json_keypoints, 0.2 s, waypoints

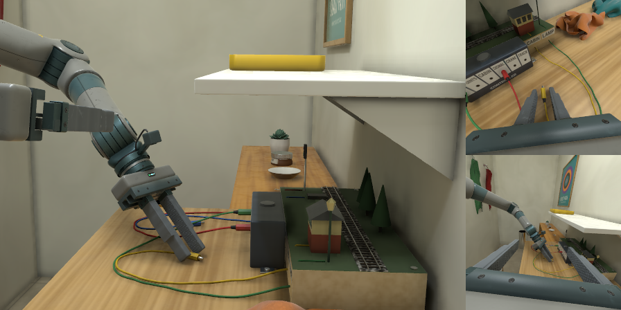R 476 -187 1068, 35 93 -15, 93 -36 -5, 128. L 660 87 798, 51 -46 -72, -66 -75 0, 32. Camera 586 -821 1135, 16 97 -18, 99 -16 1
{"right": {"points": [434.9, -298.1, 1086.0, 407.4, -160.6, 1071.8, 545.5, -213.3, 1064.9]}, "left": {"points": [598.0, 142.4, 884.9, 642.5, 67.8, 798.1, 676.9, 106.4, 798.0]}}

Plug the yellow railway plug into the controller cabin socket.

{"right": {"points": [435.2, -298.0, 1085.9, 407.7, -160.4, 1071.7, 545.8, -213.1, 1064.9]}, "left": {"points": [598.5, 142.7, 884.5, 653.3, 79.7, 797.9, 666.7, 94.5, 797.8]}}
